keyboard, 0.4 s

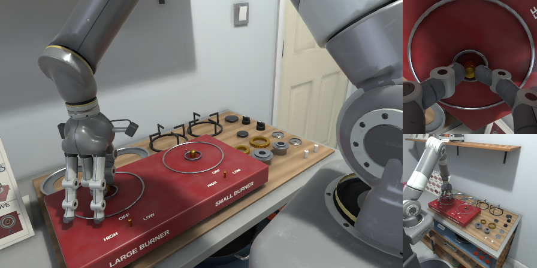R -247 359 510, 0 100 3, -11 3 -99, 10, tips 0 -18 175, 30 98 175, 0 15 177, -30 103 173. Base. Camera 1289, -3 43 90, 100 6 0

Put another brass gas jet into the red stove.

> e47 x10
